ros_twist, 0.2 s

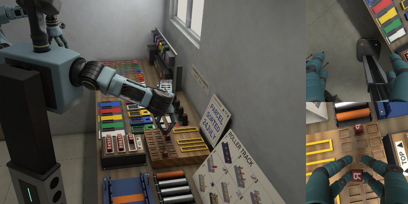R 350 -440 81, -40 -20 -89, -43 90 -1, 14, tips 19 -15 131, 19 15 131, -19 17 132, -19 -17 132. L 352 213 394, 0 0 -100, 0 -100 0, 112, tips 19 66 131, 19 -66 131, -19 -66 131, -19 66 131. Base. Camera -768 -871 911, 79 36 -49, 42 -91 2

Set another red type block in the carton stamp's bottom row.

right_twist: {linear: {x: -0.161, y: 0.161, z: 0.002}, angular: {x: 0.00, y: 0.01, z: 0.25}}
right_gripper: {position: 0.014}
right_thumb: {thumb_x: 0.000, thumb_y: 0.000, thumb_z: 0.000}
right_index: {index_x: 0.000, index_y: 0.000, index_z: 0.000}
right_middle: {middle_x: 0.000, middle_y: -0.005, middle_z: 0.000}
right_ring: {ring_x: 0.000, ring_y: 0.000, ring_z: 0.000}
left_twist: {linear: {x: -0.002, y: -0.001, z: 0.001}, angular: {x: 0.00, y: 0.00, z: 0.00}}
left_gripper: {position: 0.112}
left_thumb: {thumb_x: 0.000, thumb_y: 0.000, thumb_z: 0.000}
left_index: {index_x: 0.000, index_y: 0.000, index_z: 0.000}
left_middle: {middle_x: 0.000, middle_y: 0.000, middle_z: 0.000}
left_ring: {ring_x: 0.000, ring_y: 0.000, ring_z: 0.000}
cmd_vel: {linear: {x: 0.000, y: 0.000}, angular: {z: 0.00}}
